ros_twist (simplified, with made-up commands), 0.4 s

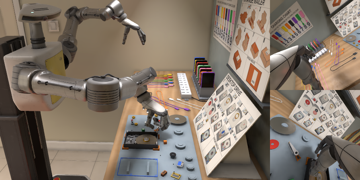R 605 -123 53, -4 -12 -99, 96 -28 0, 17, tips 16 27 122, 17 74 124, 7 47 80, -11 43 71. L 451 419 335, 0 0 -100, -100 0 0, 104, tips 9 10 133, 25 -112 135, 6 -113 135, -11 -113 131. Base. Camera 604 -1133 662, -9 92 -38, 100 9 -2

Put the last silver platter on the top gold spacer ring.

right_twist: {linear: {x: 0.203, y: 0.208, z: 0.001}, angular: {x: 0.24, y: 0.13, z: -0.28}}
right_gripper: {position: 0.017}
right_thumb: {thumb_x: 0.000, thumb_y: 0.000, thumb_z: 0.000}
right_index: {index_x: 0.000, index_y: 0.000, index_z: 0.000}
right_middle: {middle_x: 0.000, middle_y: 0.000, middle_z: 0.000}
right_ring: {ring_x: 0.000, ring_y: 0.000, ring_z: 0.000}
left_twist: {linear: {x: 0.001, y: 0.001, z: -0.001}, angular: {x: 0.00, y: 0.00, z: 0.00}}
left_gripper: {position: 0.104}
left_thumb: {thumb_x: 0.000, thumb_y: 0.000, thumb_z: 0.000}
left_index: {index_x: 0.000, index_y: 0.000, index_z: 0.000}
left_middle: {middle_x: 0.000, middle_y: 0.000, middle_z: 0.000}
left_ring: {ring_x: 0.000, ring_y: 0.000, ring_z: 0.000}
cmd_vel: {linear: {x: 0.000, y: 0.000}, angular: {z: 0.000}}
